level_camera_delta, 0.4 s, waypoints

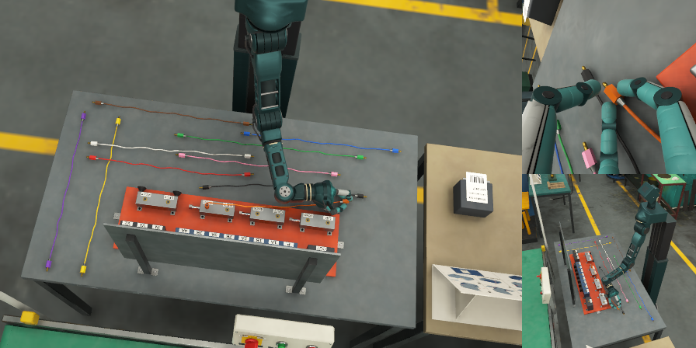R 415 1906 701, 79 62 5, -62 79 -3, 23, tips 0 -20 152, 17 10 152, -17 10 152. Base. Camera 1927, 6 92 38, 100 -6 0

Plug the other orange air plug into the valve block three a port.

R501499501500500500491t500507501i498499500m502499500 B500500500
